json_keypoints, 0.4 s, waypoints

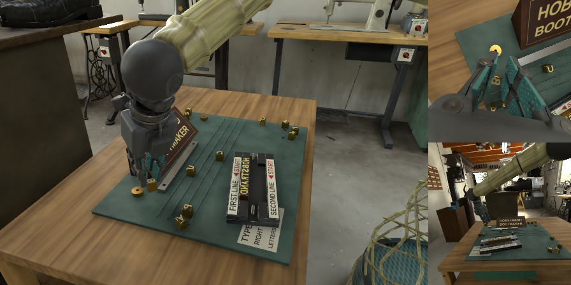R 833 303 94, 27 -21 -94, -64 -77 -1, 17. Base. Camera 585 729 432, 22 -84 -50, -97 -25 0
{"arm": {"points": [801.0, 328.8, 207.1, 845.2, 317.3, 94.6, 821.4, 288.9, 94.2]}, "base": [0.0, 0.0, 0.000]}

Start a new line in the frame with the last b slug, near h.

{"arm": {"points": [776.0, 298.8, 212.2, 790.2, 257.0, 99.5, 758.9, 258.2, 99.4]}, "base": [0.2, 0.0, 0.000]}
